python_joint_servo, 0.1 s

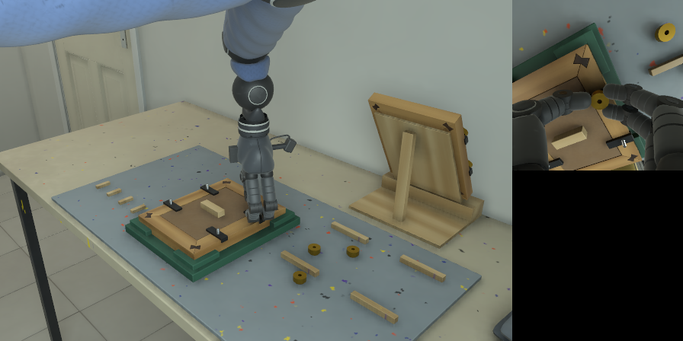R joints 102 37 -121 100 -65 5 -89, 778 -239 62, 1 0 -100, -49 -87 0, 14, tips 0 -20 158, 15 16 160, -15 18 160. Torso joints 718. Base. Camera 153 -921 614, 61 66 -44, 73 -68 -1
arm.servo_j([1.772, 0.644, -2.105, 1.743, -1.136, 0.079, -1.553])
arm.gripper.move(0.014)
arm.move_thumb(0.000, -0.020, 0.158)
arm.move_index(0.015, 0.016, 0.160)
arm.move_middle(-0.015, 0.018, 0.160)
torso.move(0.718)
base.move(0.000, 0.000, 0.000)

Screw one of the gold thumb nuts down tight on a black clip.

arm.servo_j([1.735, 0.660, -2.045, 1.737, -1.181, 0.056, -1.151])
arm.gripper.move(0.000)
arm.move_thumb(0.000, -0.015, 0.156)
arm.move_index(0.015, 0.013, 0.159)
arm.move_middle(-0.015, 0.014, 0.159)
